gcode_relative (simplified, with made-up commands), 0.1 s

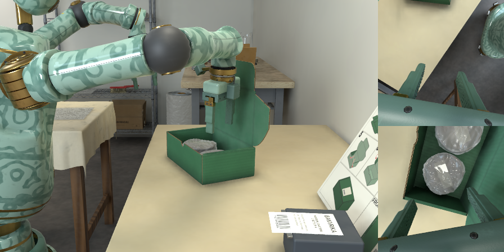R 569 -236 145, 0 8 -100, 86 50 4, 85. L 483 118 209, 13 -7 -99, -99 10 -14, 53. Base. Camera 50 -1196 418, 40 88 -25, 91 -41 0

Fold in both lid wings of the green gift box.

T1 G91 G1 X-0.5 Y-14.9 Z16.4 A1.0 B-0.6 C-2.9 S72.2
T2 G91 G1 X9.3 Y-19.0 Z8.1 A-0.9 B-0.2 C0.8 S56.2
